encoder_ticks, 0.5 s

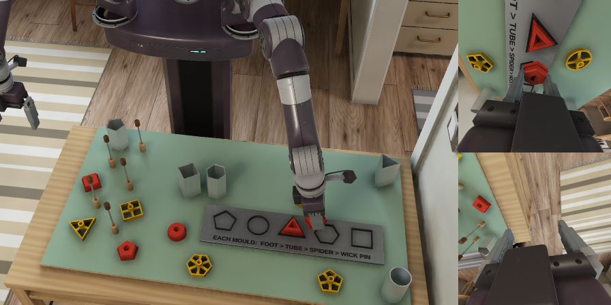R joints 25 31 16 97 0 36 -25, 432 -364 1036, 1 0 -100, -1 -100 0, 94. L joints 22 65 10 58 -19 45 -95, 549 437 934, -2 23 -97, -100 -6 1, 41. Torso joints 814. Base. Camera 1290 324 2018, -64 -9 -76, -14 99 0
2337,2396,2230,3155,2048,2454,1765,94,2295,2791,2160,2704,1836,2556,962,41,814,0,0,2048

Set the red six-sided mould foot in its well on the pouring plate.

2336,2396,2230,3155,2047,2454,1766,94,2315,2854,2137,2641,1840,2559,898,31,814,0,0,2048
